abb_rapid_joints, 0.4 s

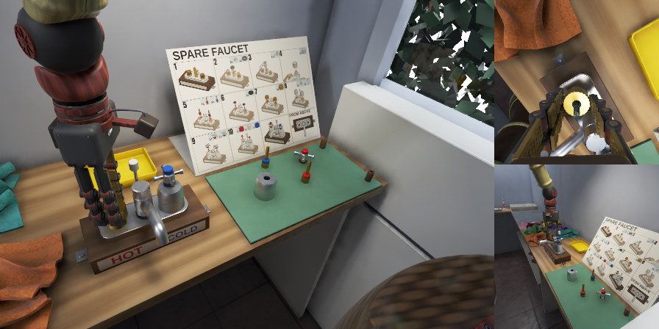R joints -43 27 34 90 0 29 -39, 441 385 962, 0 0 -100, 99 -13 0, 40. Torso joints 380. Camera 57 256 1350, 76 -20 -62, -19 -98 9
MoveAbsJ [-43.2,26.7,34.4,89.5,-0.3,28.9,-39.0], vmax, fine, tool0;
g_MoveTo 39.7;
Set_torso [380.2];

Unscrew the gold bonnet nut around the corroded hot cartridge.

MoveAbsJ [-43.4,26.7,34.5,89.4,-1.0,29.0,-90.1], vmax, fine, tool0;
g_MoveTo 54.4;
